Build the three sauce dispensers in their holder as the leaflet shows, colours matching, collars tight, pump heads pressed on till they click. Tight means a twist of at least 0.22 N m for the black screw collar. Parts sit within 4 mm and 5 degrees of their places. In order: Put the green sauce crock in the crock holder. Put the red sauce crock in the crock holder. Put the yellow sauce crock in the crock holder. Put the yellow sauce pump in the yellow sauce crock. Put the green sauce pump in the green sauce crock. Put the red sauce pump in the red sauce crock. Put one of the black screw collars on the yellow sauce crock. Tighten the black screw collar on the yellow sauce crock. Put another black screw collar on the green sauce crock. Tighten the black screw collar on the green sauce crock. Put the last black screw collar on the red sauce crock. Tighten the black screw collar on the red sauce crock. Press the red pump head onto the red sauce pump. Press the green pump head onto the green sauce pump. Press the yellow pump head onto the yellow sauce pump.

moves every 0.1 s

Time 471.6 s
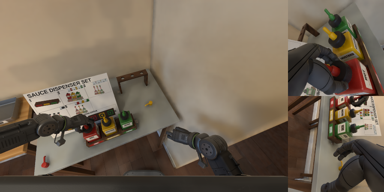C555 R542654297511591540404500527062t512502604i520577605m505576605r492534555l482533550e583614205 L428655308499600499421498438040t514486604i521434605m505434605r492466552l483467547e375569245 E500555

L501499500500553499500t502472492i498516497m499516495r500500498l500500498
L501499500500561498500t501475493i498514497m499515496r500500498
L502499500500566498500t500478495i498513498m500514497r500500498l500499498
L501499500499562498500t500479495m501513497r500499498e517525532
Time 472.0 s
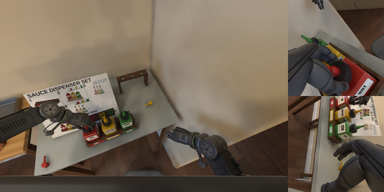C555 R542654297511591540404500527062t512502604i520577605m505576605r492534555l482533550e583614205 L428655309499600500400499502040t514487604i520434605m505434605r492466550l482466545e378575251 E500555

L501498499499543499500i499512498m501512497r500499498
Li499511498m500512497l500499499
Lr500499499
Lt499477495i499512498m500513497r500499499l500499499
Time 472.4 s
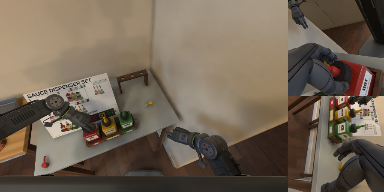C555 R542654296511591540404500527062t512502604i520577605m505576605r492534555l482533550e583614205 L428655308500600500404500529041t514487604i520434605m505434605r492465548l482465543e381579257 E500555

hold
Lr500499499
hold
Lt501477495
L501498500
hold
